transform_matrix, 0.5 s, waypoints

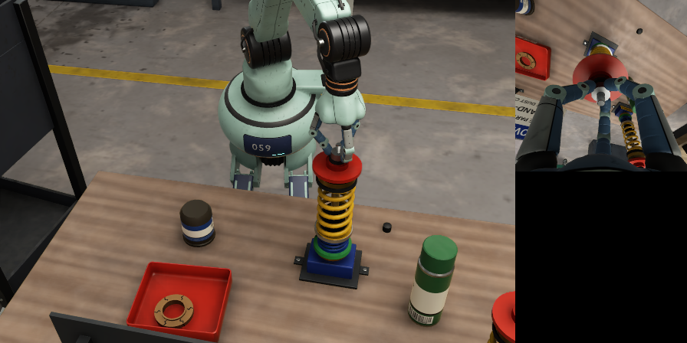R 484 185 358, 0 1 -100, 23 97 1, 21, tips 0 -18 145, 16 4 144, -14 17 146. Base. Camera 1410 129 1097, -75 -9 -65, -8 100 -4
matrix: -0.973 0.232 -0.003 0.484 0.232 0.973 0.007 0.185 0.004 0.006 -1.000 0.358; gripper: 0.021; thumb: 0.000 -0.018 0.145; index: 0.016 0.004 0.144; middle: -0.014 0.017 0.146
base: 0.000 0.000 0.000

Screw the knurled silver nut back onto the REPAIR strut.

matrix: -0.999 -0.032 -0.009 0.486 -0.032 0.999 0.007 0.185 0.009 0.007 -1.000 0.357; gripper: 0.038; thumb: 0.000 -0.028 0.146; index: 0.025 0.011 0.146; middle: -0.023 0.018 0.146
